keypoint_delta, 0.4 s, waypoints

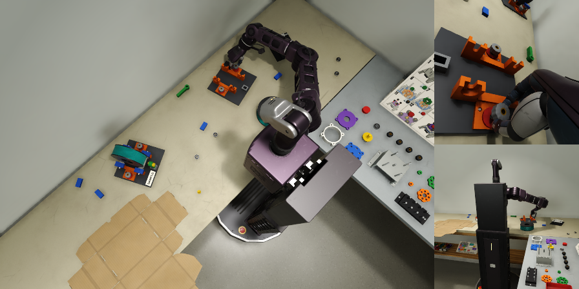R 79 1262 784, 2 100 -1, -87 1 -49, 10, tips 13 23 104, 13 55 105, 6 38 52, -8 35 47, -18 35 43. Base. Camera 1305, -1 96 29, 100 1 0

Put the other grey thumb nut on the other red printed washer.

R501505499491501496509500506t501513496i502487496m500500500r500500500l501499501 B500500500
